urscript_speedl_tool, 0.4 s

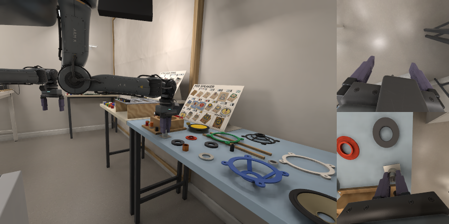R -6 220 717, 0 100 0, -78 0 -63, 18. L -713 181 946, 0 100 0, 100 0 -1, 94. Camera 1055, 1 18 98, 100 -4 0

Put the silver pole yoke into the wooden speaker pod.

speedl(in_tool([-0.001, -0.001, -0.108, 0.00, 0.00, 0.00]), a=5) # right
rq_move(255) # right
speedl(in_tool([0.000, 0.000, 0.000, 0.00, 0.00, 0.00]), a=5) # left
rq_move(0) # left
